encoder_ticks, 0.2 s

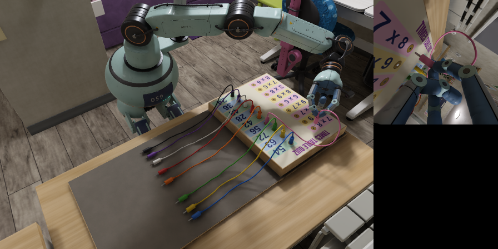R joints -44 68 35 -72 95 117, 595 292 109, 48 -79 -39, 19 -34 92, 12, tips 0 29 103, 6 0 143, -7 -1 143. Torso joints 120. Base. Camera 948 -386 780, -61 34 -72, 54 84 -7
1548,2826,2448,1227,3128,3379,12,0,29,103,6,0,143,-7,-1,143,120,0,0,2048

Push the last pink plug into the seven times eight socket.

1549,2841,2429,1222,3132,3372,9,0,28,102,-4,0,138,4,-2,137,120,0,0,2048
